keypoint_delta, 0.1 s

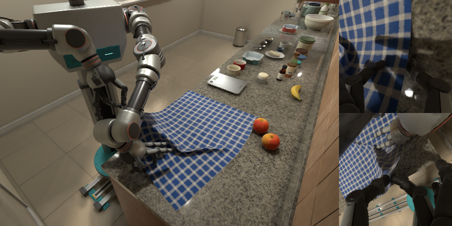R -184 411 521, 42 88 -22, -86 31 -40, 0, tips 0 -18 144, 23 77 145, 0 -3 145, -23 77 145. L -82 622 408, 44 89 7, -77 42 -47, 36, tips 0 28 145, 23 -102 129, 0 -25 147, -23 -100 131. Base. Camera 1569, 0 65 76, 100 0 0

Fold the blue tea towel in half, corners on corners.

R500500500t500511496i500500500m500480487r500501500 L500500500506496504493504496t500495500i500500500m500505500r500497497 B500500500
